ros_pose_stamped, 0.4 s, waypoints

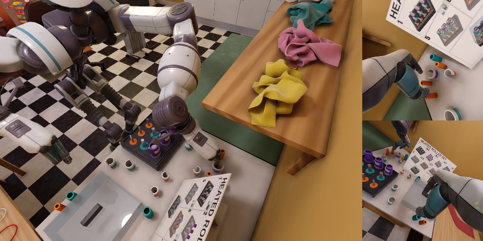R 489 -457 243, 0 -1 -100, 100 0 0, 29, tips 21 24 153, 22 91 155, 9 55 92. L 872 -156 120, 7 41 -91, -98 20 2, 36, tips 21 -19 153, 21 -96 155, 8 -54 93. Base. Camera 960 -480 722, -33 53 -78, 87 50 -3
right_pose: {position: {x: 0.4892, y: -0.4565, z: 0.2435}, orientation: {x: 0.707, y: 0.707, z: -0.001, w: 0.005}}
right_gripper: {position: 0.0286}
right_thumb: {thumb_x: 0.0215, thumb_y: 0.0241, thumb_z: 0.1532}
right_index: {index_x: 0.0219, index_y: 0.0914, index_z: 0.1545}
right_middle: {middle_x: 0.0089, middle_y: 0.0547, middle_z: 0.0924}
left_pose: {position: {x: 0.8720, y: -0.1563, z: 0.1197}, orientation: {x: -0.616, y: 0.758, z: 0.142, w: 0.159}}
left_gripper: {position: 0.0355}
left_thumb: {thumb_x: 0.0213, thumb_y: -0.0194, thumb_z: 0.1530}
left_index: {index_x: 0.0213, index_y: -0.0963, index_z: 0.1547}
left_middle: {middle_x: 0.0084, middle_y: -0.0543, middle_z: 0.0925}
base: {forward: 0.0000, left: 0.0000, turn_left: 0.000}

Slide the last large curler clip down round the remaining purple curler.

right_pose: {position: {x: 0.4893, y: -0.4563, z: 0.2428}, orientation: {x: 0.707, y: 0.707, z: 0.000, w: 0.004}}
right_gripper: {position: 0.0288}
right_thumb: {thumb_x: 0.0216, thumb_y: 0.0235, thumb_z: 0.1533}
right_index: {index_x: 0.0220, index_y: 0.0917, index_z: 0.1545}
right_middle: {middle_x: 0.0089, middle_y: 0.0547, middle_z: 0.0926}
left_pose: {position: {x: 0.9205, y: -0.1566, z: 0.0737}, orientation: {x: -0.618, y: 0.741, z: 0.167, w: 0.200}}
left_gripper: {position: 0.0351}
left_thumb: {thumb_x: 0.0213, thumb_y: -0.0192, thumb_z: 0.1531}
left_index: {index_x: 0.0210, index_y: -0.0957, index_z: 0.1547}
left_middle: {middle_x: 0.0084, middle_y: -0.0544, middle_z: 0.0926}
base: {forward: 0.0000, left: -0.0001, turn_left: 0.000}
